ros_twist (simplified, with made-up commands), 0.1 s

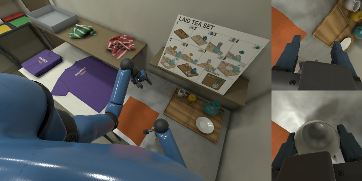R 309 -80 82, 10 -14 -99, -80 -60 0, 73. L 545 103 256, 19 -49 -85, 31 -79 53, 59. Base. Head 19 57. Camera 96 23 883, 51 18 -84, 32 -95 0

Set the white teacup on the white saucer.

right_twist: {linear: {x: 0.044, y: -0.069, z: 0.010}, angular: {x: 0.00, y: 0.00, z: 0.44}}
right_gripper: {position: 0.060}
left_twist: {linear: {x: 0.000, y: 0.000, z: 0.000}, angular: {x: 0.00, y: 0.00, z: 0.00}}
left_gripper: {position: 0.059}
cmd_vel: {linear: {x: 0.000, y: 0.000}, angular: {z: 0.00}}
head: {pan: 0.00, tilt: 0.00}
